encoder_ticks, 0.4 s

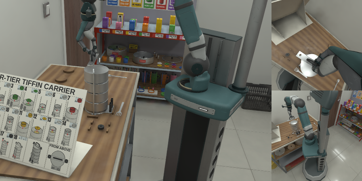R joints 59 15 91 73 6, 308 -372 1205, -25 53 -81, 35 -73 -59, 0, tips 15 43 122, 21 54 124, 5 53 124. Torso joints 701. Base. Camera 1176 459 1620, -74 -51 -45, -59 80 6
2716,2218,3083,2880,2114,0,15,43,122,21,54,124,5,53,124,701,0,0,2048

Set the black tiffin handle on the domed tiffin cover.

2731,2198,3124,2860,2107,0,16,45,121,21,52,124,5,52,123,701,0,0,2048
